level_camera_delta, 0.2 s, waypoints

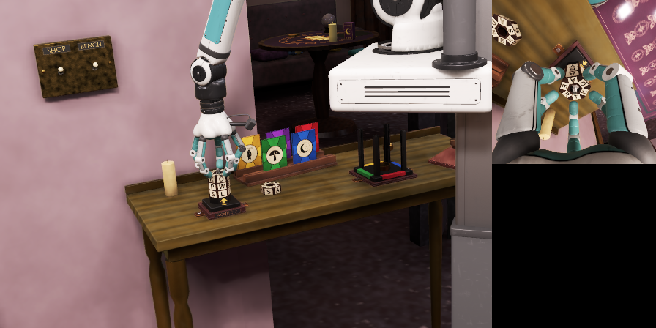R -116 519 1662, 0 100 0, -96 0 -27, 57, tips 0 -37 146, 34 -11 146, 21 29 146, -22 29 146, -35 -12 146. Base. Camera 632, -3 29 96, 100 9 0

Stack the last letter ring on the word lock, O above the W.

R517462514500501500513t500495501i506498501m505506500r496505500l494498501 B500500500
